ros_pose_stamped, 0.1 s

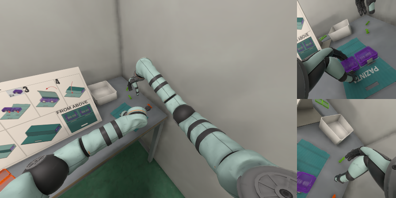R 684 -207 107, -15 -3 -99, 94 29 -16, 61, tips 13 3 105, 18 76 105, 4 76 105. L 554 -139 17, 19 -27 -94, -82 -57 0, 52, tips 13 -7 105, 17 -71 105, 4 -71 105. Base. Head -25 31. Camera 186 -40 521, 65 -36 -67, -41 -91 9
right_pose: {position: {x: 0.6840, y: -0.2071, z: 0.1066}, orientation: {x: -0.591, y: -0.802, z: 0.060, w: 0.052}}
right_gripper: {position: 0.0607}
right_thumb: {thumb_x: 0.0129, thumb_y: 0.0027, thumb_z: 0.1046}
right_index: {index_x: 0.0176, index_y: 0.0759, index_z: 0.1052}
right_middle: {middle_x: 0.0035, middle_y: 0.0761, middle_z: 0.1052}
left_pose: {position: {x: 0.5543, y: -0.1388, z: 0.0167}, orientation: {x: 0.874, y: -0.457, z: 0.147, w: 0.077}}
left_gripper: {position: 0.0517}
left_thumb: {thumb_x: 0.0130, thumb_y: -0.0069, thumb_z: 0.1046}
left_index: {index_x: 0.0175, index_y: -0.0710, index_z: 0.1053}
left_middle: {middle_x: 0.0040, middle_y: -0.0715, middle_z: 0.1049}
base: {forward: 0.0000, left: 0.0000, turn_left: 0.000}
head: {pan: -0.437, tilt: 0.539}

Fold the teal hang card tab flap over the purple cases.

right_pose: {position: {x: 0.6842, y: -0.2072, z: 0.1064}, orientation: {x: -0.591, y: -0.802, z: 0.060, w: 0.052}}
right_gripper: {position: 0.0609}
right_thumb: {thumb_x: 0.0130, thumb_y: 0.0024, thumb_z: 0.1046}
right_index: {index_x: 0.0176, index_y: 0.0762, index_z: 0.1052}
left_pose: {position: {x: 0.5550, y: -0.1385, z: 0.0188}, orientation: {x: 0.874, y: -0.457, z: 0.147, w: 0.078}}
left_gripper: {position: 0.0536}
left_thumb: {thumb_x: 0.0131, thumb_y: -0.0069, thumb_z: 0.1046}
left_index: {index_x: 0.0174, index_y: -0.0706, index_z: 0.1052}
left_middle: {middle_x: 0.0030, middle_y: -0.0753, middle_z: 0.1059}
base: {forward: -0.0002, left: 0.0000, turn_left: 0.000}
head: {pan: -0.435, tilt: 0.540}
